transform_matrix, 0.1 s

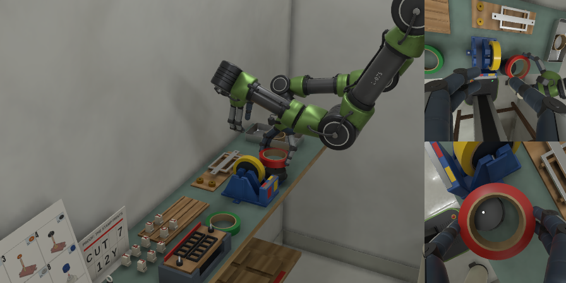R 555 -35 91, 15 37 -92, 93 -36 1, 100, tips 0 -58 146, 12 59 147, -12 59 147. L 595 130 276, 8 -27 -96, 1 -96 27, 42, tips 0 30 145, 12 -29 147, -12 -29 146. Base. Camera -216 1638 1074, 47 -76 -45, -86 -52 -2
right matrix: 0.331 0.931 0.151 0.555 0.854 -0.364 0.372 -0.035 0.402 0.006 -0.916 0.091; gripper: 0.100; thumb: 0.000 -0.058 0.146; index: 0.012 0.059 0.147; middle: -0.012 0.059 0.147
left matrix: 0.997 0.010 0.079 0.595 0.031 -0.961 -0.273 0.130 0.073 0.275 -0.959 0.276; gripper: 0.042; thumb: 0.000 0.030 0.145; index: 0.012 -0.029 0.147; middle: -0.012 -0.029 0.146
base: 0.000 0.000 0.000

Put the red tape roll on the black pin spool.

right matrix: 0.258 0.960 0.113 0.542 0.877 -0.282 0.390 -0.012 0.406 -0.001 -0.914 0.082; gripper: 0.085; thumb: 0.000 -0.039 0.147; index: 0.012 0.045 0.149; middle: -0.012 0.044 0.148
left matrix: 0.997 0.010 0.079 0.595 0.031 -0.961 -0.274 0.130 0.073 0.275 -0.959 0.276
